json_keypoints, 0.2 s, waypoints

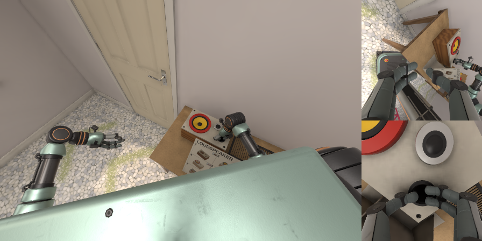R 359 -337 932, 1 0 -100, 14 -99 0, 11, tips 0 -15 129, 12 14 129, -12 13 130. L 414 255 1058, 5 -67 -74, 14 -73 66, 17, tips 0 17 145, 12 -16 147, -12 -17 147. Base. Camera 117 -13 1671, 50 -11 -86, -21 -98 0
{"right": {"points": [358.3, -337.2, 1051.6, 357.1, -321.4, 931.7, 361.5, -352.5, 931.6], "thumb": [0.0, -15.0, 128.7], "index": [11.5, 13.7, 129.2], "middle": [-11.5, 13.4, 129.8]}, "left": {"points": [408.8, 334.5, 1147.5, 416.8, 241.1, 1070.3, 411.6, 268.0, 1045.9], "thumb": [0.0, 17.3, 145.0], "index": [11.5, -16.5, 146.8], "middle": [-11.5, -16.5, 146.8]}, "base": [0.0, 0.0, 0.000]}

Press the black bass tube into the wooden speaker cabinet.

{"right": {"points": [355.5, -336.9, 1032.4, 355.3, -319.8, 912.4, 360.0, -353.2, 912.4], "thumb": [0.0, -15.2, 128.9], "index": [11.5, 14.4, 130.5], "middle": [-11.5, 14.9, 130.9]}, "left": {"points": [408.1, 334.7, 1147.3, 416.6, 241.6, 1070.0, 411.3, 268.2, 1045.9], "thumb": [0.0, 17.5, 145.0], "index": [11.5, -16.4, 146.9], "middle": [-11.5, -16.4, 146.9]}, "base": [0.0, 0.3, 0.000]}
